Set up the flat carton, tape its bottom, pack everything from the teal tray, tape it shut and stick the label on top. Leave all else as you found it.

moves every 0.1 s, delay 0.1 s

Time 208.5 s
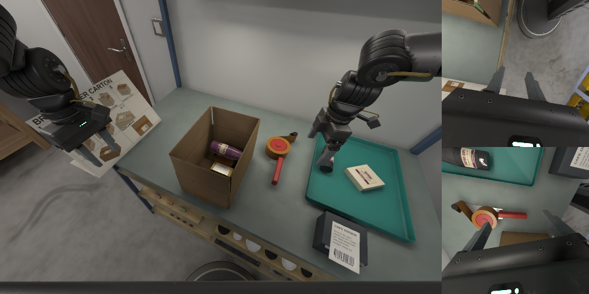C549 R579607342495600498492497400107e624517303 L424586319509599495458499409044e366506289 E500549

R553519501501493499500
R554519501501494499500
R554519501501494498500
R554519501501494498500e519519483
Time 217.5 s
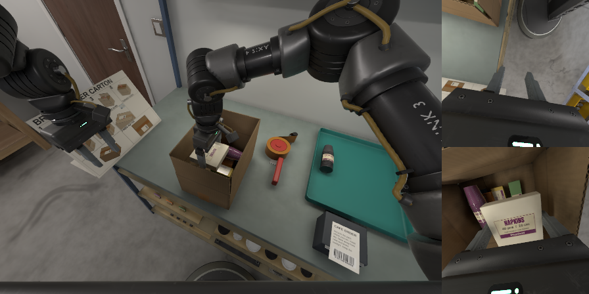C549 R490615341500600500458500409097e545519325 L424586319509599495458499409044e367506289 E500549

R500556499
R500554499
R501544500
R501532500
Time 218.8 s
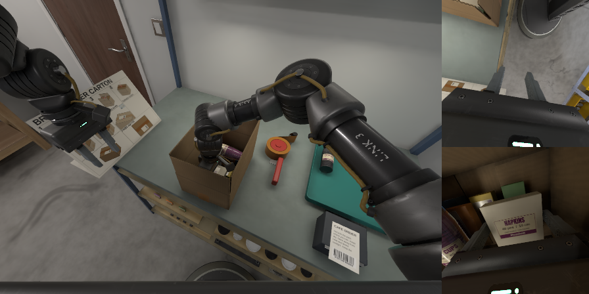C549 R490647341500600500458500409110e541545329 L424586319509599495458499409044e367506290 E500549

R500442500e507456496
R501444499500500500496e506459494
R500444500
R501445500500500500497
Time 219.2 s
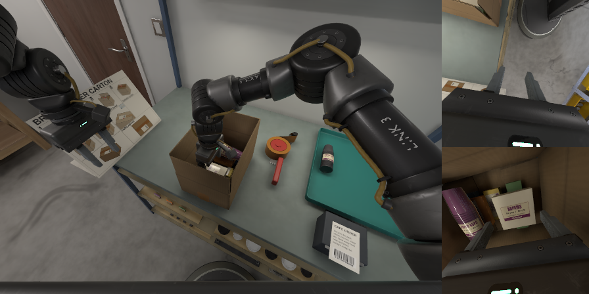C549 R490626341500600500458500409100e544529328 L424586319509599495458499409044e367506290 E500549

R502445500
R506445501500501499497
R517450503499504499500
R529458505499508500497e528471491
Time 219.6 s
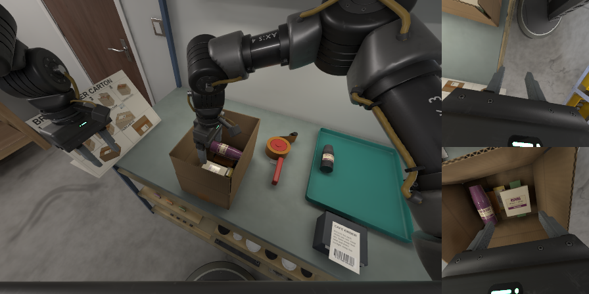C549 R492601342500600501457501410094e549510323 L424586319509599495458499409044e367506289 E500549

R542472508500513500500
R551484511500516500497e544486496
R554495511499517500500e545493497
R555499511499518500496
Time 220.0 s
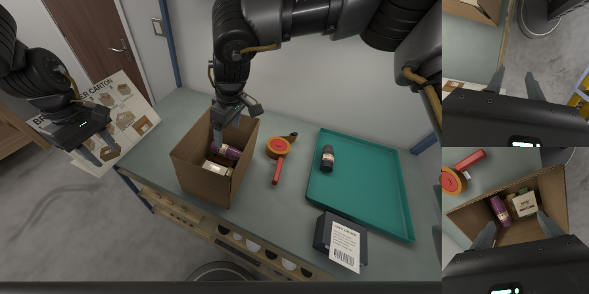C549 R509590345500600500441500420088e567504321 L424586319509599495458499409044e367506290 E500549

R554502511500518500500
R554502511500517500497
R555502511500517499500e540498490
R555501511500518499497e535493486
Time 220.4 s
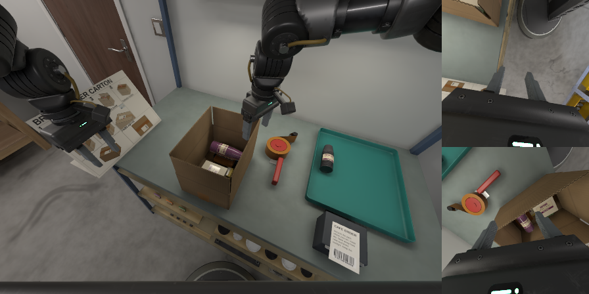C549 R531591350499600500422499437081e586505319 L424586319509599495458499409044e367506289 E500549

R555501511500518500500e535495486
R555501510500518500497
R554502510500517500500
R555505511500517499496
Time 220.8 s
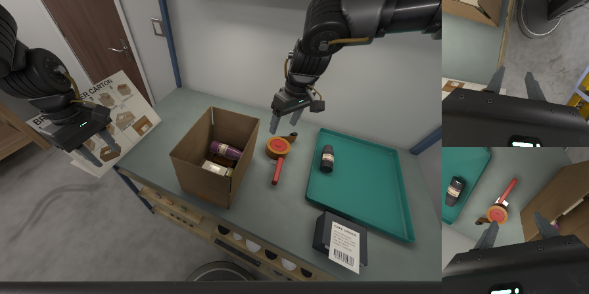C549 R551592354499600500410499456075e597504315 L424586319509599495458499409044e367506290 E500549

R554510511500517499500
R552516510500518499497e526514492
R547524509500518500500e523517494
R543531509500518500500e520521497
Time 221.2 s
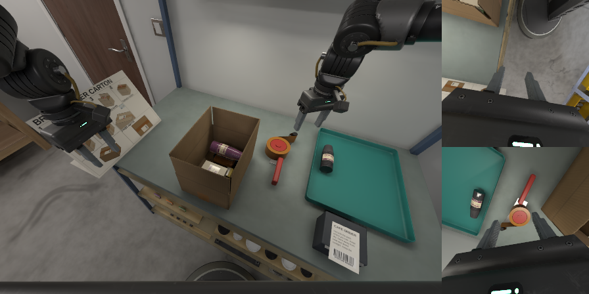C549 R573596358500600500402500479068e609509311 L424586319509599495458499409044e366506289 E500549

R538538508500517500500
R535543507501517499500
R533544507501517499500
R534541507500518500500e515537501
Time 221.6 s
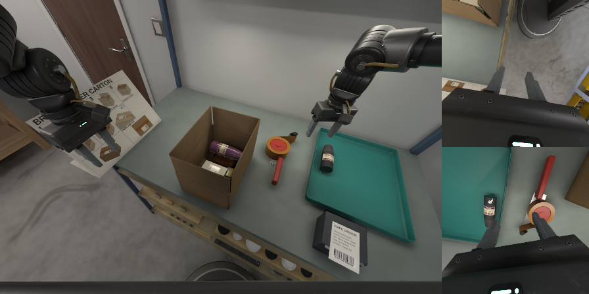C549 R590610361500600500400500504068e617520310 L424586319509599495458499409044e366506289 E500549

R539537507500518500500e514533499
R543533508501518500500e512530498
R547527510501517500500e509527498
R546522509500516500500e505524500
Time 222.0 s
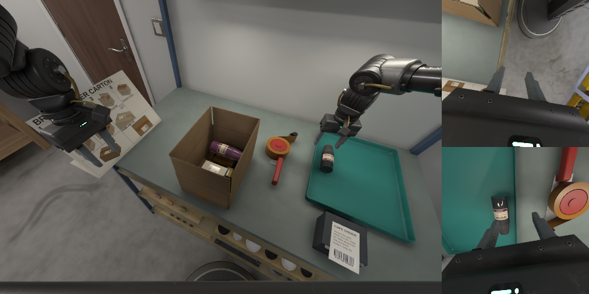C549 R605626365500600500404500530068e622533310 L424586319509599495458499409044e366506289 E500549

R530512505500510499500e504513499
R512504502501504499500
hold
hold
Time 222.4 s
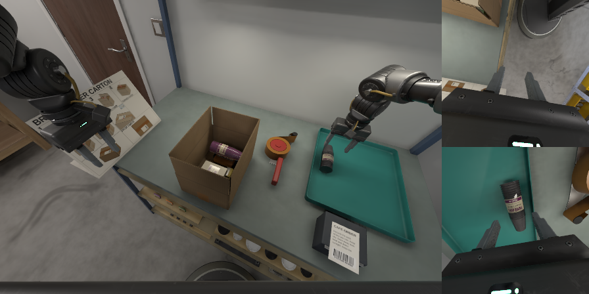C549 R618633367500600500410500544068e623540310 L424586319509599495458499409044e366506289 E500549

hold
hold
R499519500500500500494
R497537500
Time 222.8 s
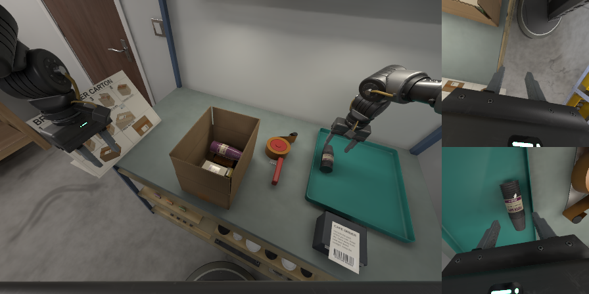C549 R618633367500600500410500544068e624541310 L424586319509599495458499409044e366506290 E500549

R497543500e496532506
R499536501500499500500
R501529499
R500523499
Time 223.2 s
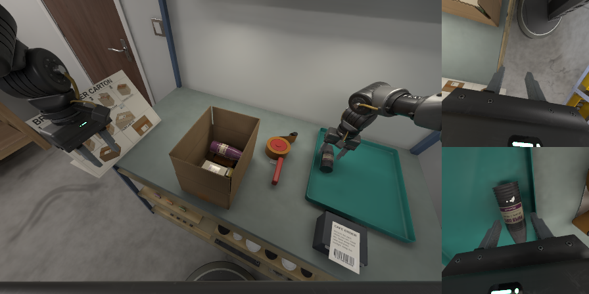C549 R617647367500600500410500544062e622550312 L424586319509599495458499409044e366506289 E500549

R500513500
hold
hold
R500500500500500500478
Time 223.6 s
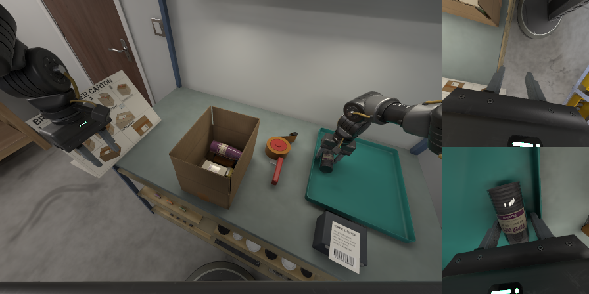C549 R617653367500600500410500543062e621555313 L424586319509599495458499409044e367506289 E500549

hold
hold
hold
hold
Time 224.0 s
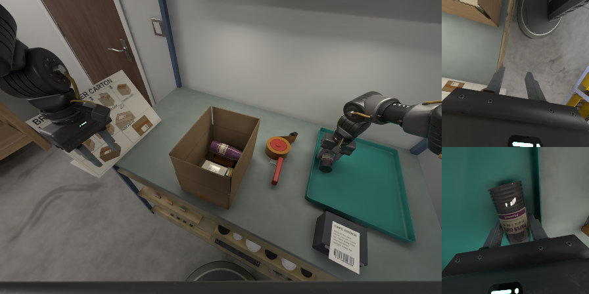C549 R617653367500600500410500543049e621555313 L424586319509599495458499409044e367506289 E500549

hold
R500498500
R500491500
R499481500
R499470499
R500463499
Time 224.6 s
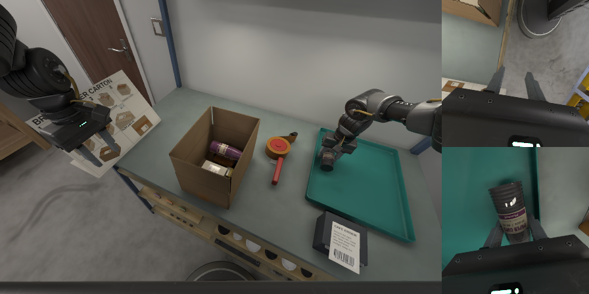C549 R617650367500600500410500543049e621552312 L424586319509599495458499409044e366506289 E500549

R500463499
R500469500
R500481500e500485499
hold
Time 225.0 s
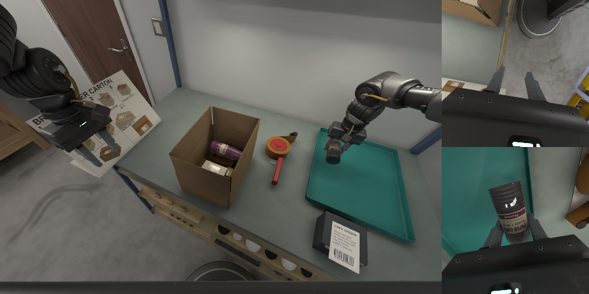C549 R617636367500600500410500543049e624544310 L424586319509599495458499409044e367506290 E500549

hold
hold
hold
R482485497500494500500
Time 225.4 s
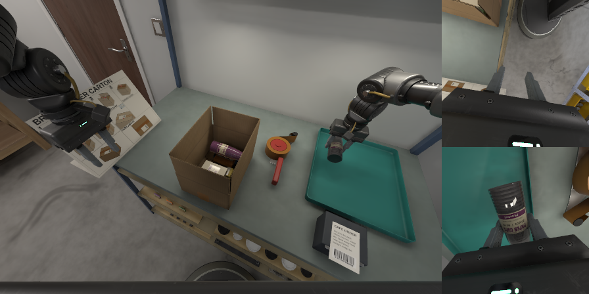C549 R617634367500600500410500543049e624542310 L424586319509599495458499409044e367506289 E500549

R464471493500488500500
R454462491501484500500
R454463490500482500500
R454463491500481500500e487469504
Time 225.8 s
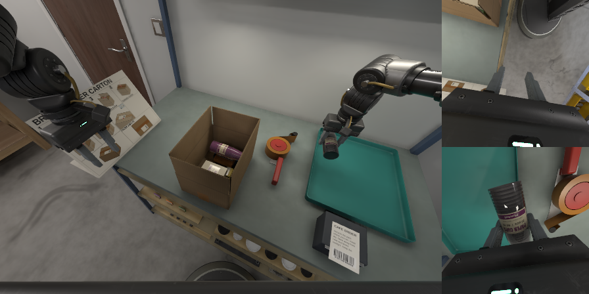C549 R604623364500600501404500527049e624536309 L424586319509599495458499409044e367506289 E500549

R455465491499481500500e483464504
R456464491499481500500e481463503
R455464491500481500500e479466503
R453464491500481500500e477469504
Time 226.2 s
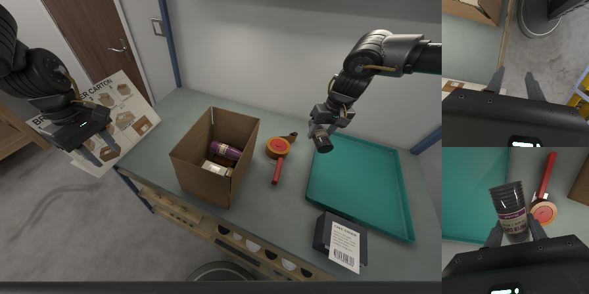C549 R585608361500600501400500501049e618523311 L424586319509599495458499409044e366506289 E500549

R453466490499481500500e475473505
R451470490499481500500e472472504
R449476490500481500500e468471504
R447481489500481500500e466476505
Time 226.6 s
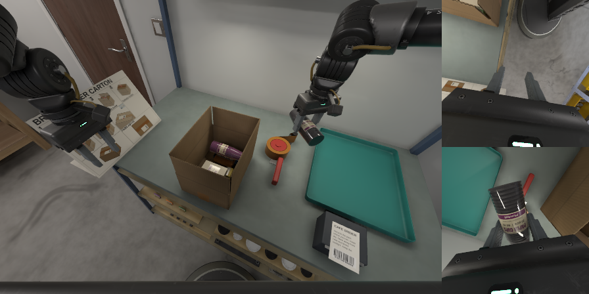C549 R566595357501600501404501474049e608511312 L424586319509599495458499409044e367506290 E500549

R445486489499481501500e465484508
R445491489499481501500e464490509
R443495489500481500500
R443497488500481500500
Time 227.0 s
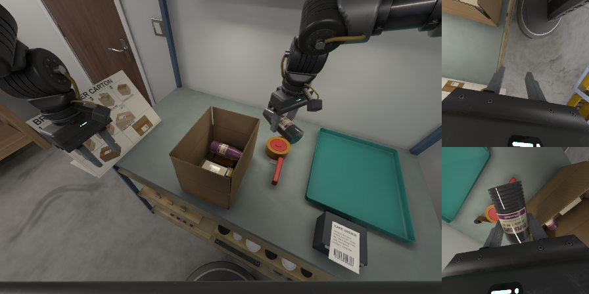C549 R543590352500600501414501449049e593503315 L424586319509599495458499409044e367506290 E500549

R443498488500481500500
R443498488500481501500
R443498488500481501500e453495503
R444499489500481500500
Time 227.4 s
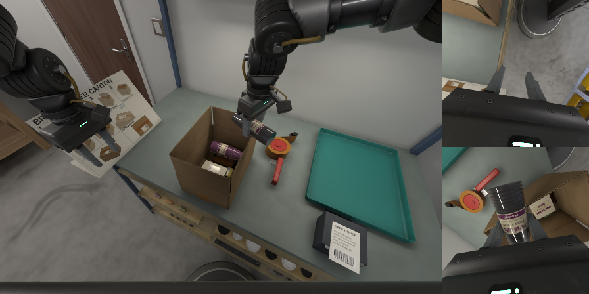C549 R520589347500600501431501427049e575502319 L424586319509599495458499409044e367506289 E500549

R444502489500481500500
R447512489499482500500
R453525490500484500500
R468540493500491501500
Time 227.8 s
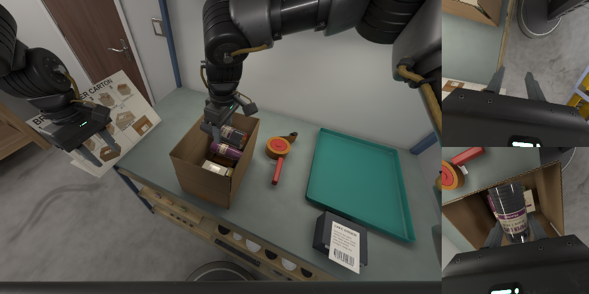C549 R497592343501600500453500412049e555502320 L424586319509599495458499409044e367506290 E500549

R481550496500497501500
R492555499
R498556500
R501557500
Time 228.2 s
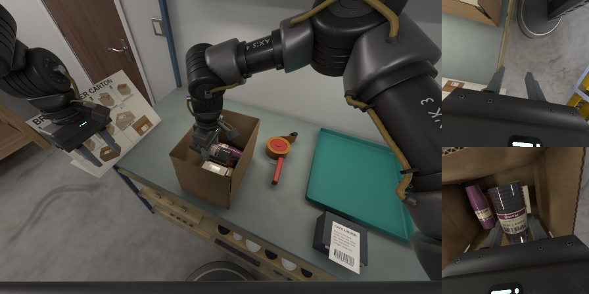C549 R490616341500600500458500409049e544520325 L424586319509599495458499409044e366506289 E500549

R501556500
R500545500e495531506
R500533500e495522503
R500521500e495513501
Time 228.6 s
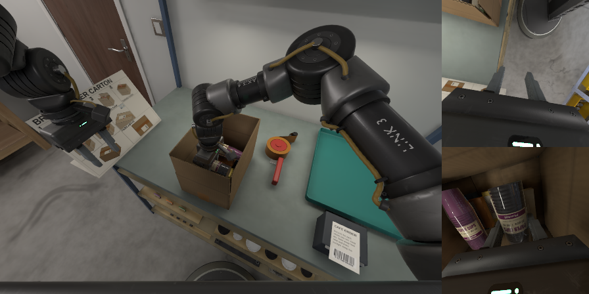C549 R490634341500600500457500410049e542532328 L424586319509599495458499409044e367506289 E500549

R501515499500500500513
R501508500
hold
hold
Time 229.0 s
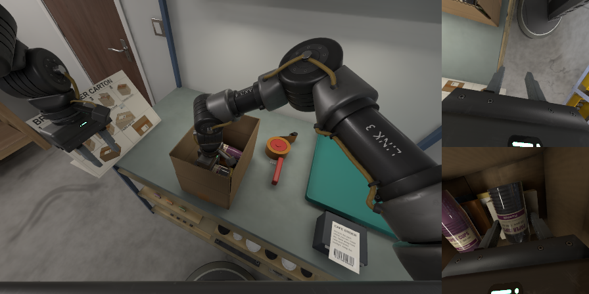C549 R490639341500600500457500409062e541536329 L424586319509599495458499409044e367506290 E500549

hold
hold
R500476499
R500453500
R500440500
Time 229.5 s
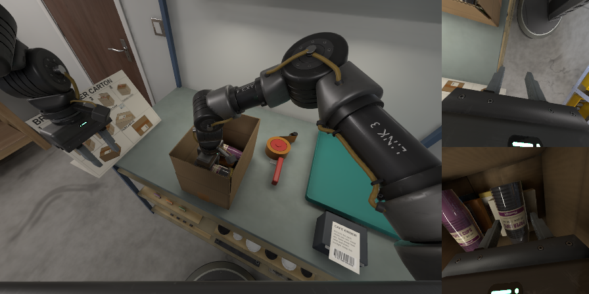C549 R490633341500600500457500410062e541534328 L424586319509599495458499409044e367506289 E500549

R500442499e507458490
R501442499e506458488
R500442500e505460486
R500442500e505462485
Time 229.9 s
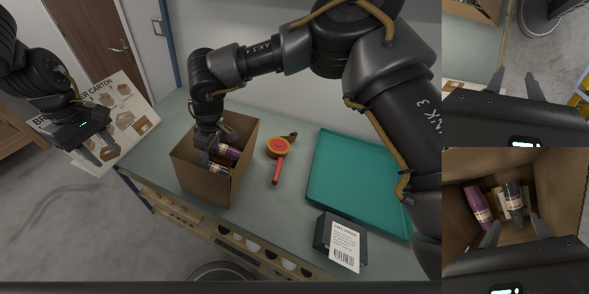C549 R490609341500600500457500410062e545517325 L424586319509599495458499409044e367506290 E500549

R504446502500500500500e506465485
R522462513501501501500
R542480524501503501500
R555491533501504502500
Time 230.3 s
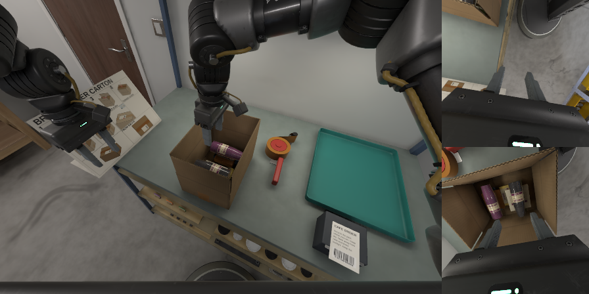C548 R496590345499600501456501410062e550503320 L425586319510599495458500409044e367506290 E500549

R556495534501504502500
R553498533501504502500e540500500
R546501528501504502500e533502499
R528501517
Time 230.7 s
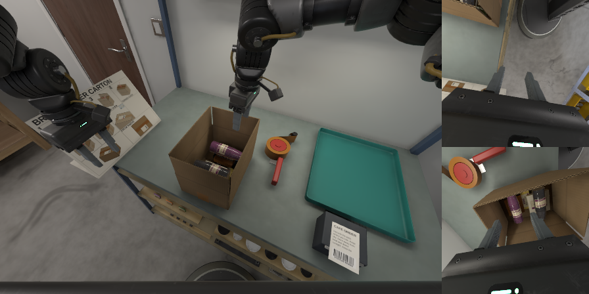C549 R517589358496600502451500413062e567503320 L424586319509599495458499409044e366506289 E500549

R511501506
hold
hold
hold
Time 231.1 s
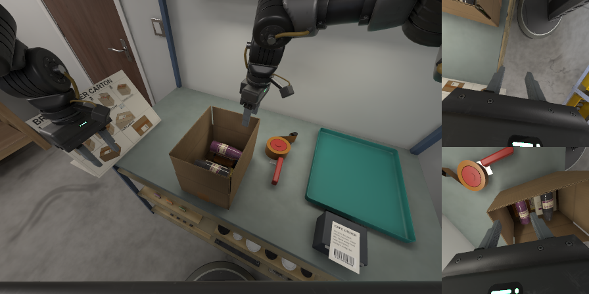C549 R522589361495600503450500413062e573503320 L424586319509599495458499409044e367506289 E500549

hold
hold
R500495499e500495500 L500495500e500495500
R500488500e500487500 L500487500e500487500
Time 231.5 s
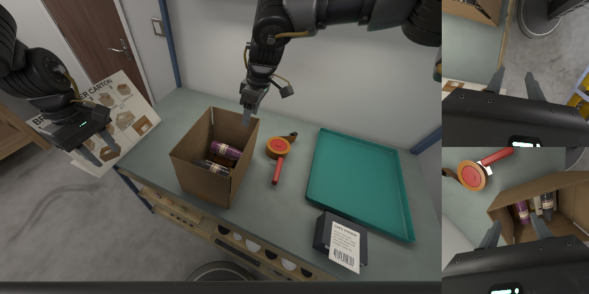C549 R522589361495600503450500413062e572503320 L424586319509599495458499409044e366506289 E500549

R500479500e499480500 L500479500e500480500
R500474499e499476499 L500474499e500476499
R500472499e499475499 L500473499e500475499
R500474499e500476499 L501474500e500476499
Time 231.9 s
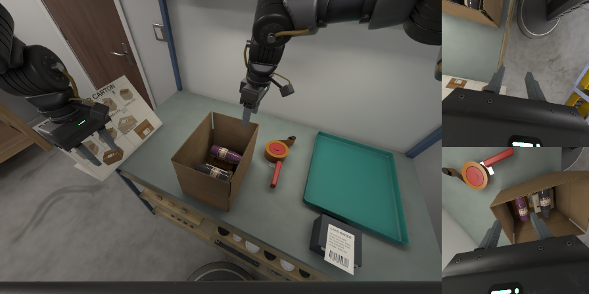C549 R522588361495600503450500413062e572504320 L424585319509599495458499409044e367507289 E500549

R500478500e500479500 L501478500e500479500
R501480501e500479500 L500479500e500479500
R501482501e500480501 L500482500e500480501
R500488500e500485502 L500488500e500484502
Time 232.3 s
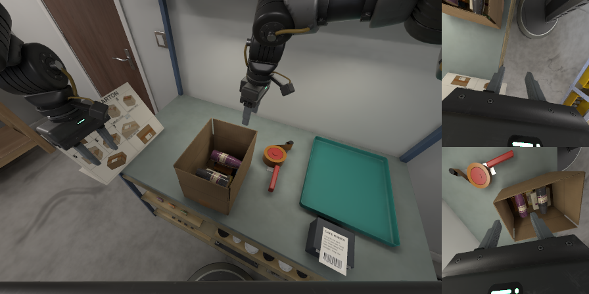C549 R522588361495600503450500413062e572502320 L424584319509599495458499409044e367505289 E500549

hold
hold
hold
R500499500
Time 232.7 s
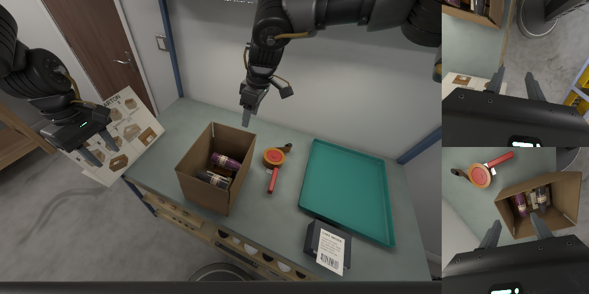C549 R522589361495600503450500413062e572503320 L424586319509599495458499409044e367506290 E500549

hold
B500500501
B496500510
L500500500 B488500527
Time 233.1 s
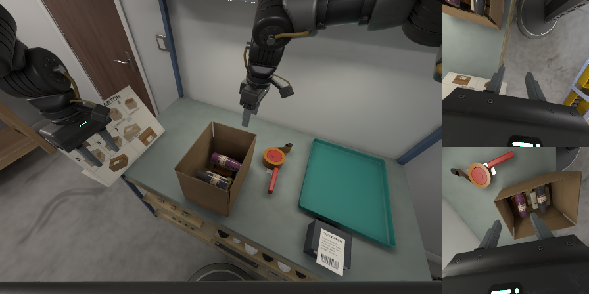C549 R522589361495600503450500413062e572503320 L424586319509599495458499409044e366506289 E500549

R498499498 B480499544
R496497495 L496499494 B477499552
B478499549
B483499537
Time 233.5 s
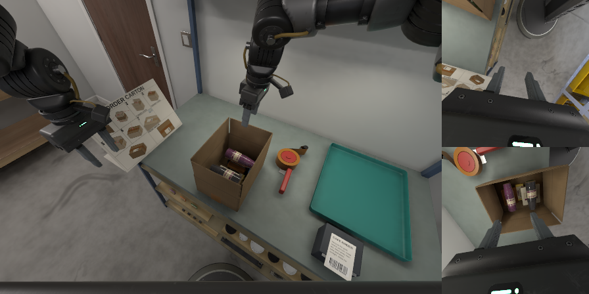C549 R522589361495600503450500413062e575503320 L424586319509599495458499409044e368506293 E500549

B492500517
R507503506 L507500507
hold
hold
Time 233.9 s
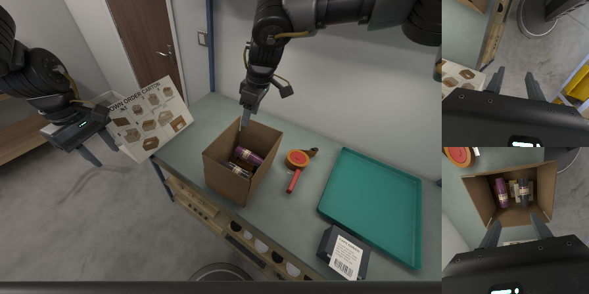C549 R522589361496600503450500413062e572503320 L424586319509599495458500409044e366506289 E500549

hold
hold
hold
hold
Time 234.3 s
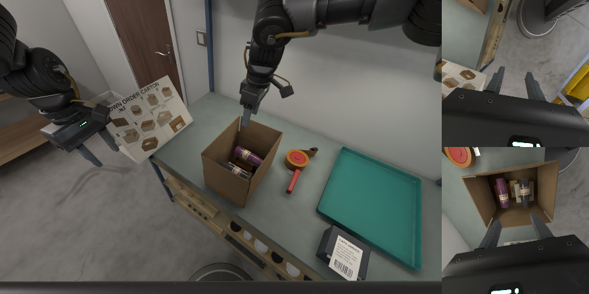C548 R522589361495600503450500413062e573503321 L425586319509599495458500409044e367506290 E500549

hold
R518512512500501501494 L522509510500502500500
R531522519501503501488 L541517516500503500500
R541529524501503502500 L553521520500504500500
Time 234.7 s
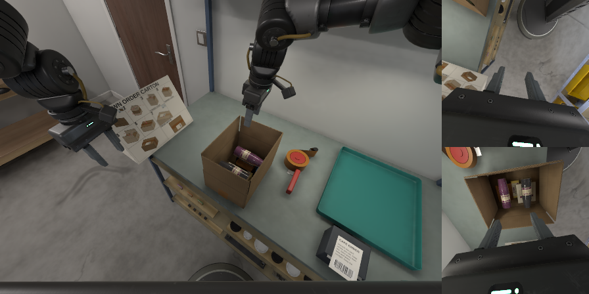C548 R526591364495600503449500414055e575504321 L430588321509599495457500410044e369506292 E500549

R543530526501503502495 L556521522500504500500e548502542
R543530526501503502500 L556521522500505500500
R539528524501503501500 L553521521501505500500
R538527522501504501500 L551521519501504499500
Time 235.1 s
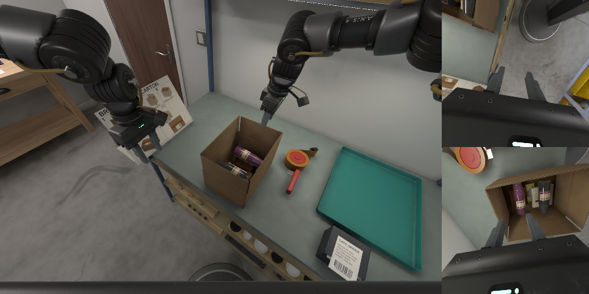C549 R542604373492600504445499416045e583513323 L451597330508599494451498413044e387507309 E500549

R535524521501503501500 L550521519501504499500
R524516514501502501500 L552520520501504499500
Re506509501 L554521521501504500500e555513521
L553521520500504500500e556515517
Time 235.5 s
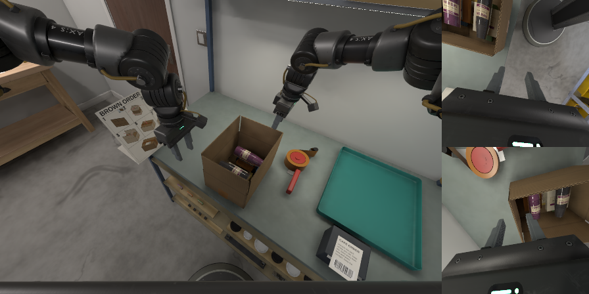C549 R555612381491599505442499418045e589522324 L472605338508599494446499416044e409513322 E500549

L549519518500504499500e552514512
L530512512501503499500e532510506
hold
hold
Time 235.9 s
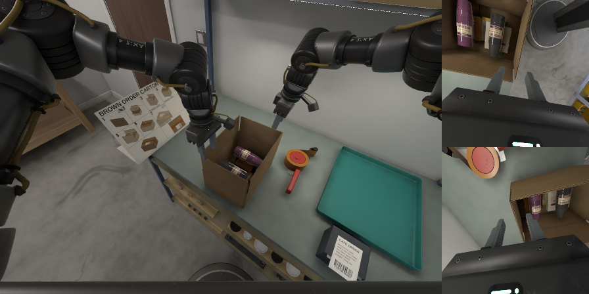C549 R555612381491599506442499418045e590523324 L488612344508599493442499419044e429518327 E500549

hold
hold
hold
hold
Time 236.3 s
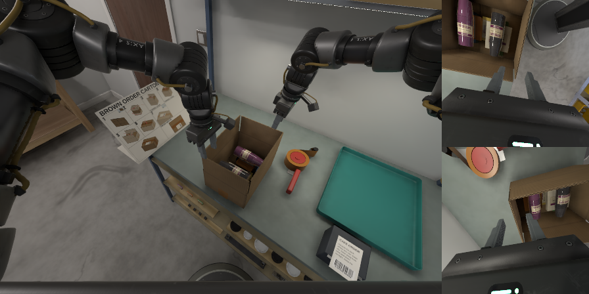C549 R555612381491599506442500418045e590523325 L488612344508599494442500419044e429518327 E500549

R501500500
hold
R500500500
hold
